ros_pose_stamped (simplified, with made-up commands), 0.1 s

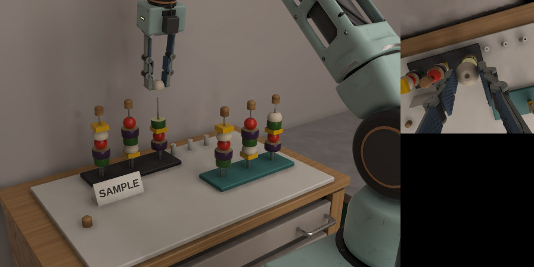R 698 0 236, 18 1 -98, 6 -100 0, 35. Base. Camera -242 476 517, 78 -50 -37, -54 -84 0
pose: {position: {x: 0.6976, y: 0.0000, z: 0.2360}, orientation: {x: -0.995, y: -0.030, z: -0.090, w: 0.002}}
gripper: {position: 0.0353}
base: {forward: 0.0000, left: 0.0000, turn_left: 0.000}

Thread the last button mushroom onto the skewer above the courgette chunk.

pose: {position: {x: 0.6969, y: 0.0000, z: 0.2227}, orientation: {x: -0.995, y: -0.030, z: -0.091, w: 0.002}}
gripper: {position: 0.0351}
base: {forward: 0.0001, left: 0.0000, turn_left: 0.000}
